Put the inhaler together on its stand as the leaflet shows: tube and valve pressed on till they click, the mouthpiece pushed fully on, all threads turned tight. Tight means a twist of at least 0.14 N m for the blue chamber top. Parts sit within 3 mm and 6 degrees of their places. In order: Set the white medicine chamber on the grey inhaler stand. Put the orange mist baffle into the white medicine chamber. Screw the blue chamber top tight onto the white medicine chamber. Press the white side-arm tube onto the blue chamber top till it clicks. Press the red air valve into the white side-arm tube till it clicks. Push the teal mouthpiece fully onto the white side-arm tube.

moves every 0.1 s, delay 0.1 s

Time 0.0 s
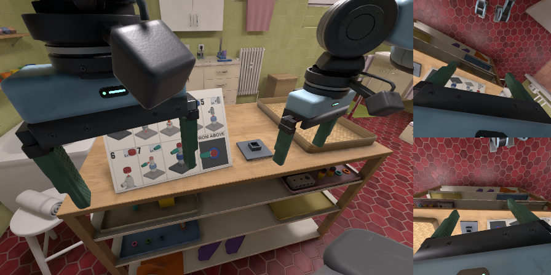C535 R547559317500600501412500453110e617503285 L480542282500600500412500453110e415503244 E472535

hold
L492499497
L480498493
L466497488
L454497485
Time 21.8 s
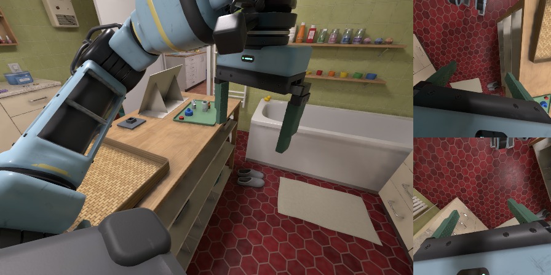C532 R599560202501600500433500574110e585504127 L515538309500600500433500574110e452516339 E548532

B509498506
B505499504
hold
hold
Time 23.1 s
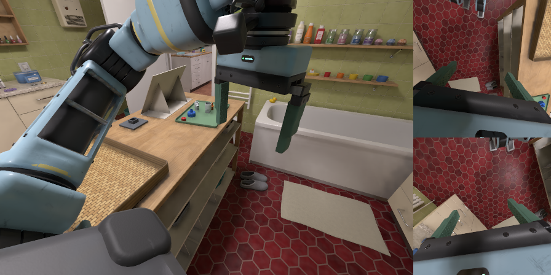C532 R599560202501600500433500574110e584504125 L515538309501600500433500574110e452516339 E548532

B529496519
B533496521
B538495524
B542494527
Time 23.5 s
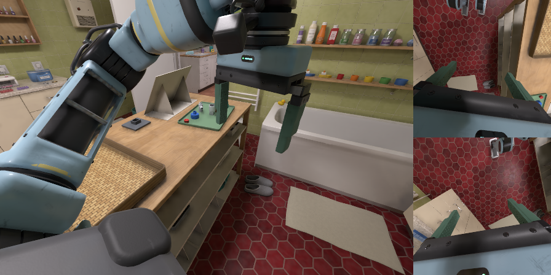C532 R599560202501600500433500574110e582504124 L515538309501600500433500574110e451516338 E548532

B546494530
B549494532
B553493535
B557493537
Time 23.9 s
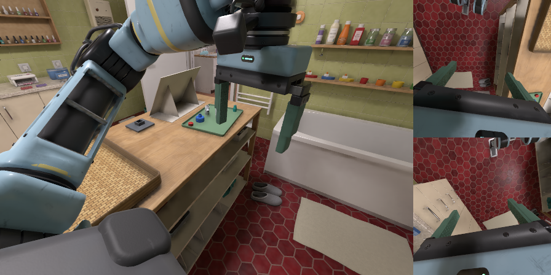C532 R599560202501600500433500574110e581504124 L515538309501600500433500574110e451516338 E548532

B560493539
B563492541
B565492542
B567492544
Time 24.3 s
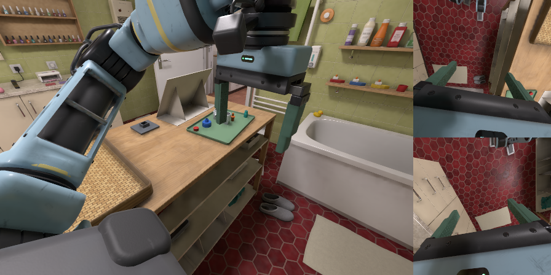C532 R599560202501600500433500574110e580504123 L515538309501600500433500574110e451516337 E548532

B569492545
B571492546
B573492547
B573492548
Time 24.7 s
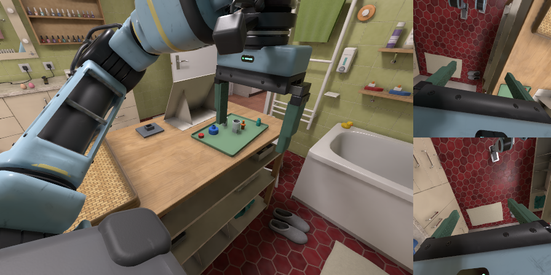C532 R599560202501600500433500574110e580504123 L515538309501600500433500574110e451516337 E548532

B574491548
B574491548
B574492548
B573492547
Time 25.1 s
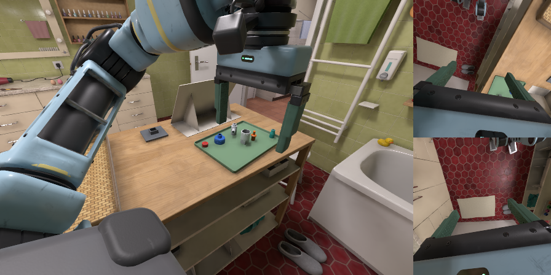C532 R599560202501600500433500574110e580504123 L515538309501600500433500574110e451516337 E548532

B572492547
B572491547
B571491546
B569492544
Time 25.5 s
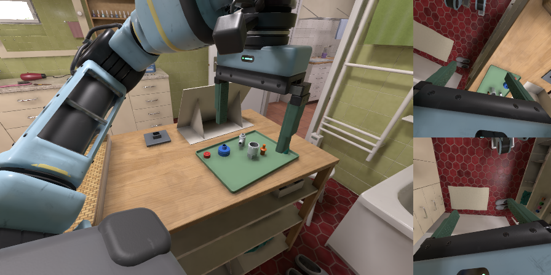C532 R599560202501600500433500574110e580504123 L515538309501600500433500574110e451516337 E548532

B566493543
B563493542
B561492540
B558492538
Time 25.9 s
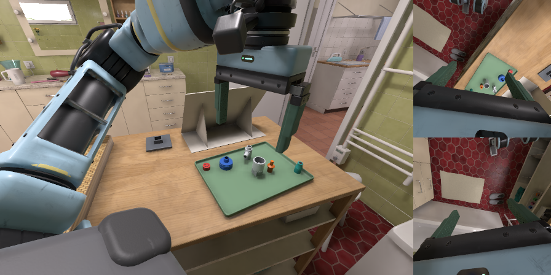C532 R599560202501600500433500574110e581504123 L515538309501600500433500574110e451516337 E548532

B555493536
B552494534
B548494531
B544494528
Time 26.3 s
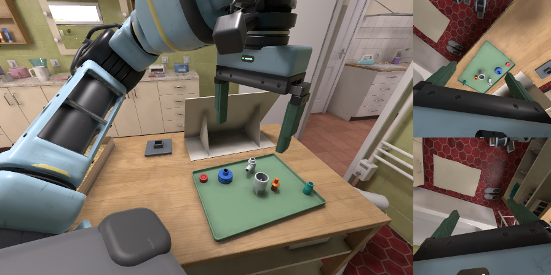C532 R598560202501600500433500574110e581504124 L515538309500600500433500574110e451516338 E548532

B539494525
B535495523
B531496520
B526496517
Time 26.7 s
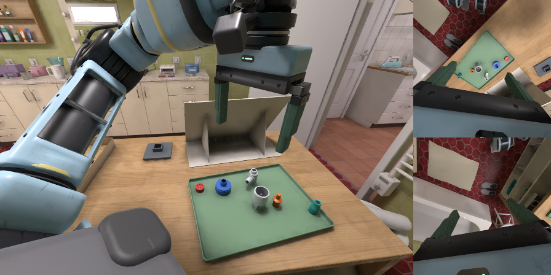C532 R598560202501600500433500574110e582504125 L515538309500600500433500574110e451516338 E548532

B521497514
B516498511
B511498507
B506499504
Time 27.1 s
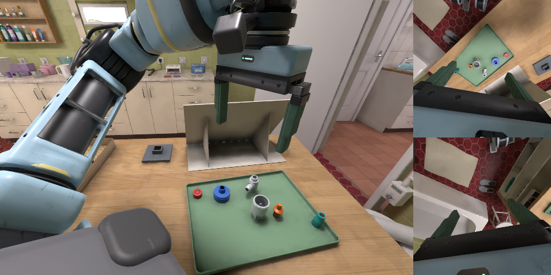C532 R598560202501600500433500574110e584504126 L515538309500600500433500574110e451516339 E548532

hold
hold
L503510502500500500460
L508522506500500500460
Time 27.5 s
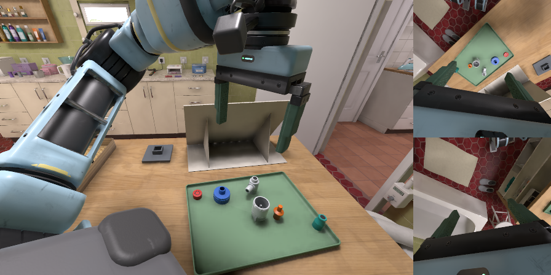C532 R599560202501600500433500574110e585504127 L516538309501600500433500574110e452516339 E548532

L512535510500500500460
L515542511500500500474
L516545511e504518506
L516547512
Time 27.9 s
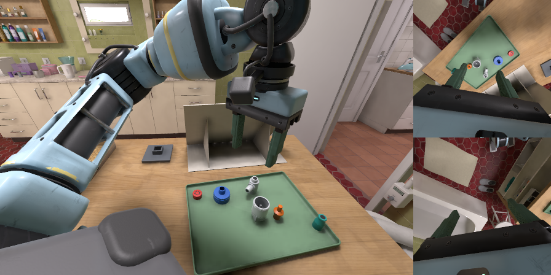C532 R599560202501600500433500574110e585504126 L522557314500600500433500574066e454525342 E548532

L516546512
L516546512
L516546512
L516547512e507520503
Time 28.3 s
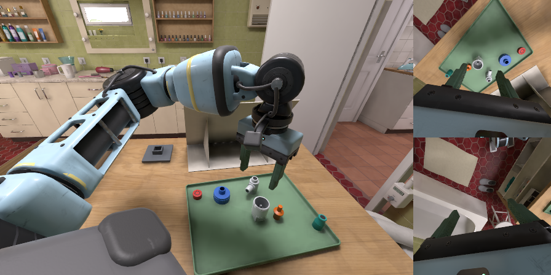C532 R599560202501600500433500574110e585504126 L528575319500600500433500574066e456532344 E548532

L516545512e508517502
L515542511
L512533508
L508522505
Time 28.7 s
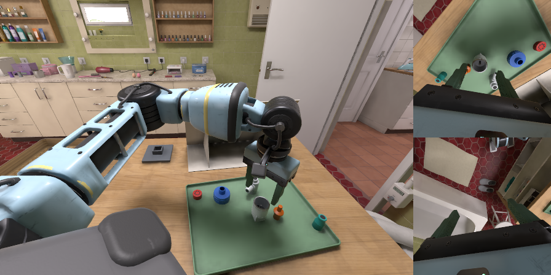C532 R599560202501600500433500574110e585504126 L535594324500600500433500574066e460541345 E548532

L504510503
hold
hold
hold
hold
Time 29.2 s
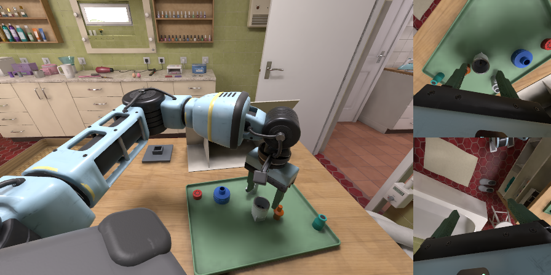C532 R599560202501600500433500574110e585504126 L536598325500600500433500574066e462544345 E548532

L501508499
L502516498
L501520498
L500520499
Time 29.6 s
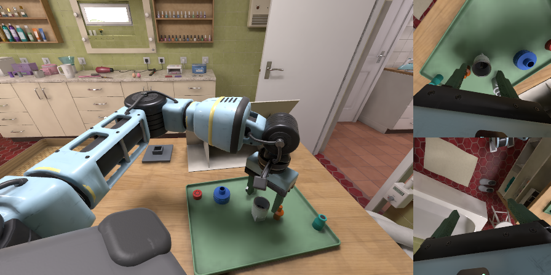C532 R599560202501600500433500574110e585504126 L537602324501600500432501574066e462545345 E548532

L500518500501500500500
L500514500
L500508500
hold
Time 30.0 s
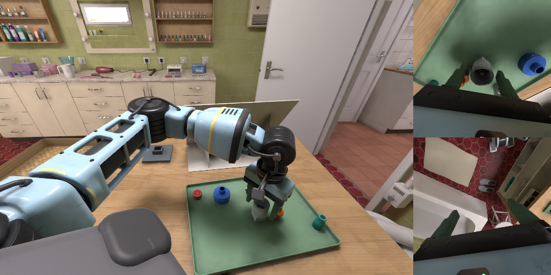C532 R599560202501600500433500574110e585504126 L537609324500600501432500574066e463549345 E548532

hold
L500500500500500500460
L500500500500500500460
L500500500500500500460
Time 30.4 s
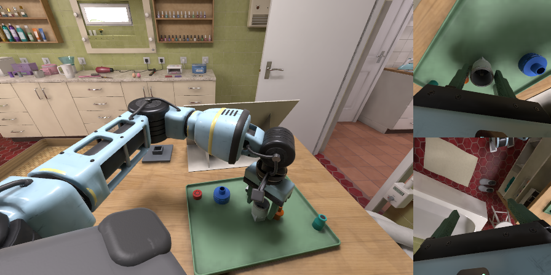C532 R599560202501600500433500574110e585504126 L537609324500600501432500574050e463549345 E548532

L500500500500500500460
L500500500500500500490
L500500500500500500490
L500500500500500500490
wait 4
L500487500
L500472500
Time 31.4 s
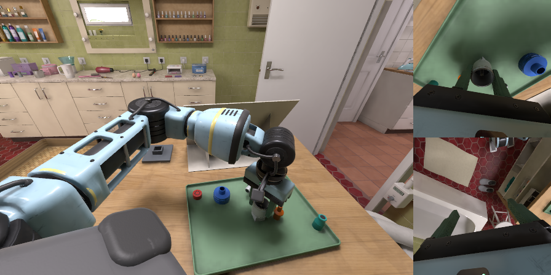C532 R599560202501600500433500574110e585504126 L537609324500600500432500574043e463549345 E548532

L498458501e498477499
L493454502500498501500
L477463506500492501500
L460479511499487500500
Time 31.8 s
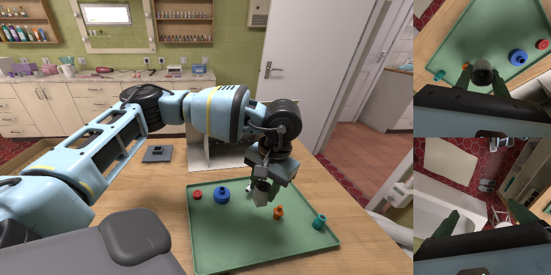C532 R599560202501600500433500574110e585504127 L535591325500600501431500572043e461541345 E548532

L450492515499484500500
L448499517500483500500
L448501518500482501500
L448501518500482501500
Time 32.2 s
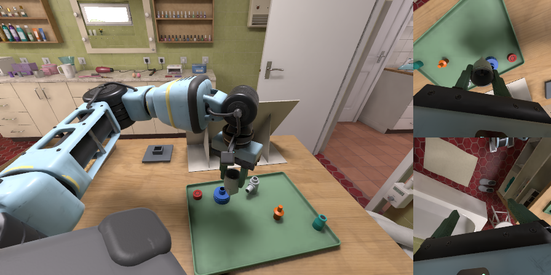C532 R599560202501600500433500574110e585504126 L513588331501600501415500553043e441541346 E548532

L449502520500482501500e447505488
L449502522500482500500e447506485
L450502523500482500500e451508482
L451502524500481501500
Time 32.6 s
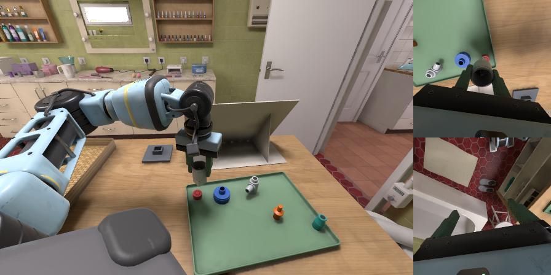C532 R599560202501600500433500574110e585504126 L491589340501600500404500528043e417544341 E548532

L453502527500481501500
L454502530500481500500
L455502532500482500500
L457501535500482501500
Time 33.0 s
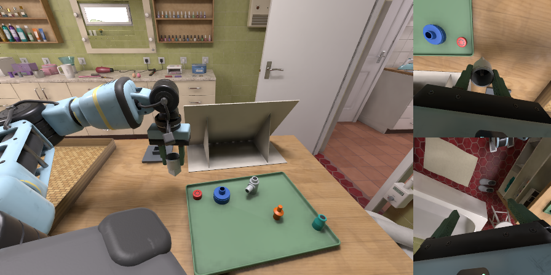C532 R599560202501600500433500574110e585504126 L470590352500600500400500499043e399548332 E548532

L461502538501481501500
L464502541501481501500
L468501544501482500500
L472502547501483500500
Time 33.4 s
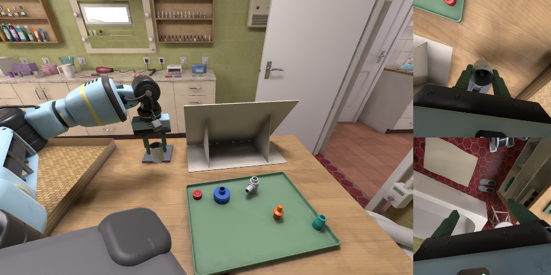C532 R599560202501600500433500574110e585504126 L453591369500600500404500471043e391550326 E548532

L481502551501484501500
L489502553501485501500
L494505548501487500500
L496509540501490500500
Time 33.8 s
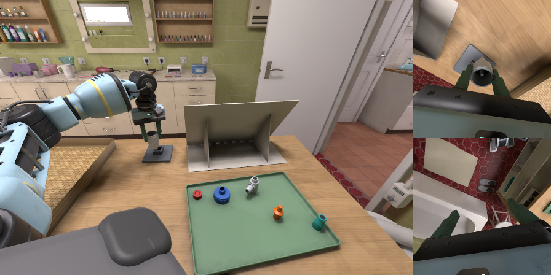C532 R599560202501600500433500574110e585504126 L445592391500600499414500449043e396549330 E548532

L498514525501494501500
L500516512
L501511504
hold
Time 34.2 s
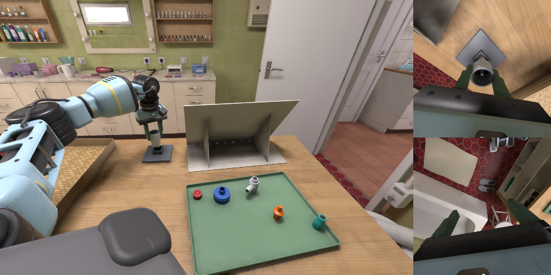C532 R599560202501600500433500574110e585504126 L444598400499600500418499443043e403549335 E548532

hold
hold
hold
L500501500500499499500
L501503500
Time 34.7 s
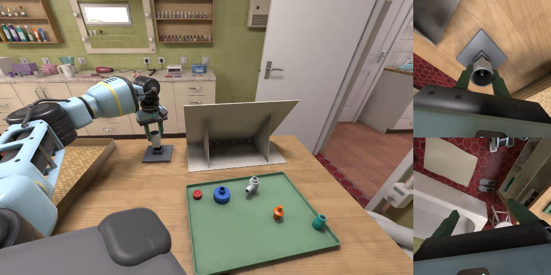C532 R599560202501600500433500574110e585504126 L444598400499600500418500443043e404550335 E548532

L501504500500499499500
L501504500
L500504500500498500500
L500504499
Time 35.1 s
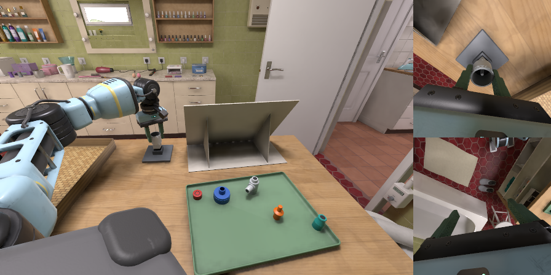C532 R599560202501600500433500574110e585504126 L444600400501600500419501442043e403550335 E548532

L500504500501499499500
L500505500
L500505500
L500505500
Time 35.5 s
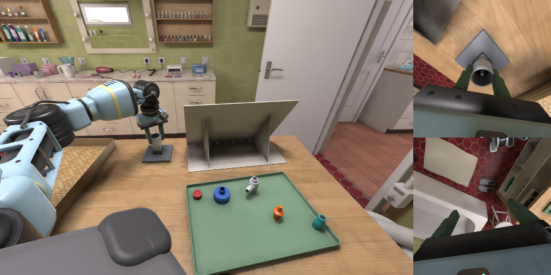C532 R599560202501600500433500574110e585504127 L444602400501600501420502440043e403550335 E548532

L500505500
L500506500
L500506500
L500505500
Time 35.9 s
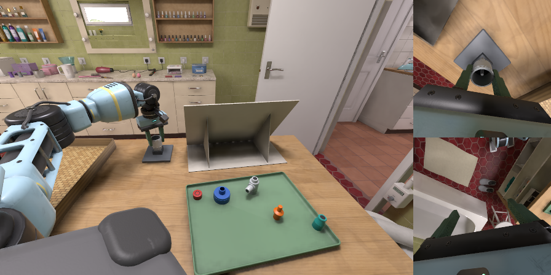C532 R599560202501600500433500574110e585504126 L444604400501600501420502440043e402551334 E548532

L500505500
L500505500
L500505500
L500506500
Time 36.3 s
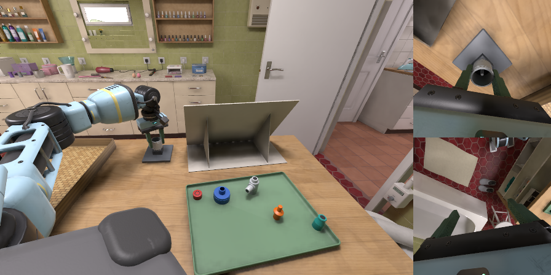C532 R599560202501600500433500574110e585504126 L444606400501600501420502440043e402551334 E548532

hold
L500500500
hold
hold
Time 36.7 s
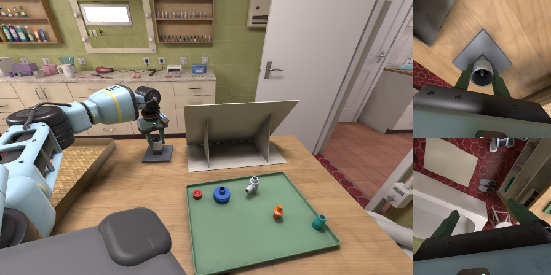C532 R599560202501600500433500574110e585504126 L444607400501600501420502440043e403551335 E548532

hold
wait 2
L500500500500500500517
hold
hold
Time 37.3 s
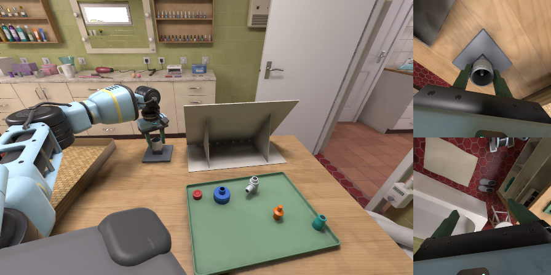C532 R599560202501600500433500574110e585504126 L444607400501600501420502440055e402551334 E548532

hold
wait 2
L500487500
L501474498
L504468486
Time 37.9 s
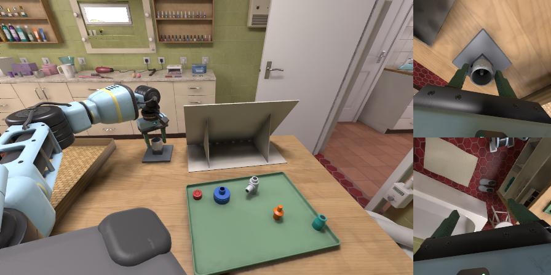C532 R599560202501600500433500574110e585504126 L444604400501600501420502440060e402551334 E548532

L507470473499500500473
L510481460
L514494451
L520500448
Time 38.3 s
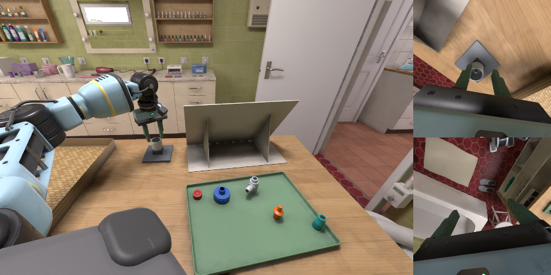C532 R599560202501600500433500574110e585504127 L447593390502600501420502440037e397549331 E548532

L526500451
L532500454
L536501457
L540501460499500500500
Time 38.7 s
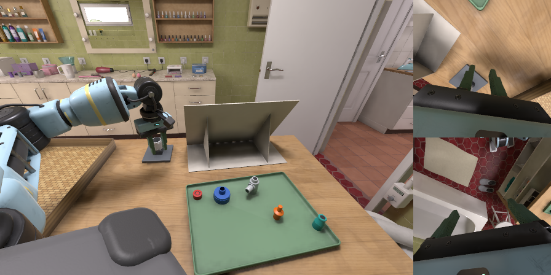C532 R599560202501600500433500574110e585504127 L458592369501600501420502440033e393549327 E548532

L543500463
L545501466
Re500500500 L547501469499500500500e534497521
L548500472e540495521
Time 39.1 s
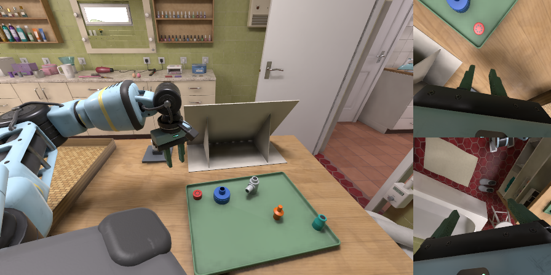C532 R599560202501600500433500574110e585504127 L476593352501600501420501440033e401550334 E548532

L549499474e544496520
L550500475e548497518
L551500477
L551501479
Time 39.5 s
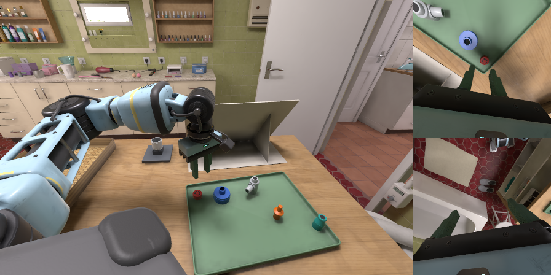C532 R599560202501600500433500574110e585504127 L497593341500600500420500440033e421548343 E548532

L552501481
L552500482500500500500
L553499483e556497500
L553500484e553494496
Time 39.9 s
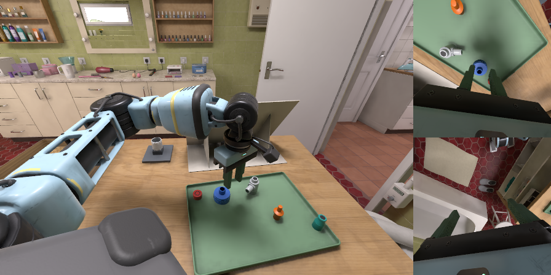C532 R599561202501600500433500574110e585504127 L520593332500600500420500440033e445548347 E548532

L553500485
L550503487
L545508489
L530514493
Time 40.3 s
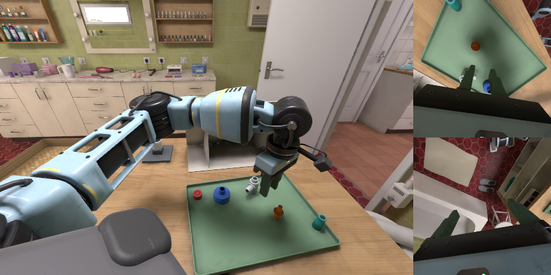C532 R599560202501600500433500574110e585504127 L543593326499600500420499440033e468546344 E548532

L514517497
L504512500
hold
hold
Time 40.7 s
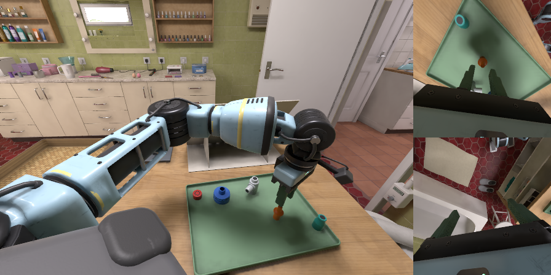C532 R599560202501600500433500574110e585504126 L551599324500600500420499440033e476549341 E548532

hold
hold
L498511500
L497522499
L497524499
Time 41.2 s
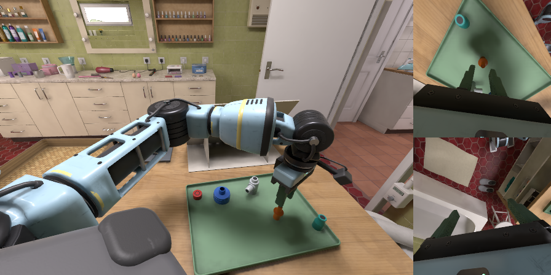C532 R599560202501600500433500574110e585504127 L551602324500600500420500440033e476551341 E548532

L499519500
L500511500
L500504500
hold
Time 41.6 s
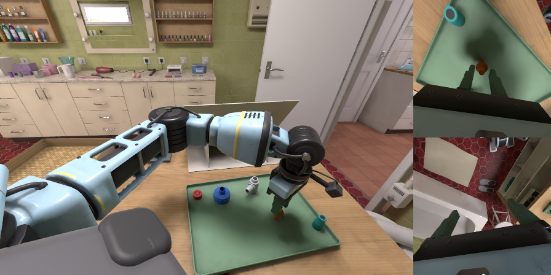C532 R599560202501600500433500574110e585504126 L551609323500600500420500440033e475554341 E548532

L500500500501500500467
hold
L500499500500500500500
hold
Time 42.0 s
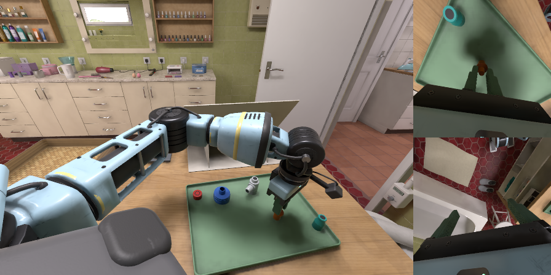C532 R599560202501600500433500574110e585504126 L551609323500600500420500440013e475554341 E548532

hold
hold
L500488500
L500473500
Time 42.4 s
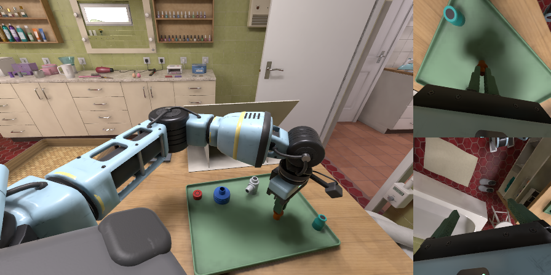C532 R599560202501600500433500574110e585504126 L550608323500600500420500440011e475554341 E548532

L499459500
L494454502
L478462506
L461475510e464486510
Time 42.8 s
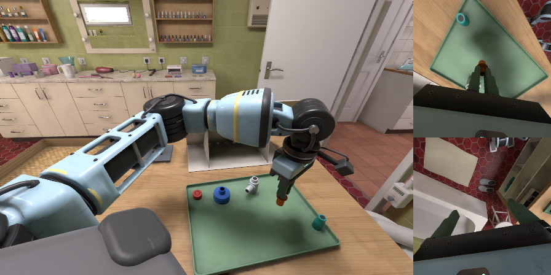C532 R599560202501600500433500574110e585504127 L548591324500600500420500440011e474547342 E548532

L451488513
L448495514
L447500515
L448498516
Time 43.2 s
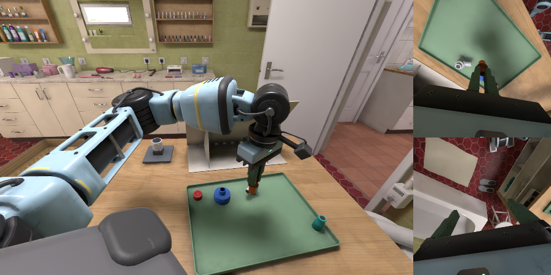C532 R599561203501600500433500574110e585504127 L527587330501600501420501440011e456544346 E548532

L448498517
L448498518
L450498520
L450498521
